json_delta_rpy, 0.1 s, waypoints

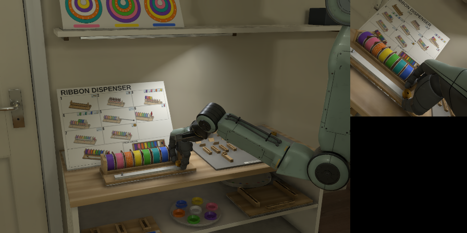R 567 105 43, 21 -5 -98, 95 -21 21, 16, tips 14 31 149, 26 79 150, 8 53 84, -13 50 75. Base. Camera -320 851 542, 74 -61 -28, -64 -77 0

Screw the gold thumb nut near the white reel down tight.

{"arm": {"position": {"x": -0.4, "y": 0.0, "z": 0.6}, "grip": 0.04, "thumb": {"thumb_x": -15.0, "thumb_y": 9.0, "thumb_z": -1.0}, "index": {"index_x": 13.0, "index_y": -8.0, "index_z": -1.0}, "middle": {"middle_x": 0.0, "middle_y": -0.1, "middle_z": 0.0}, "ring": {"ring_x": 0.0, "ring_y": 0.0, "ring_z": 0.1}}, "base": {"forward": 0.0, "left": 0.0, "turn_left": -0.1}}
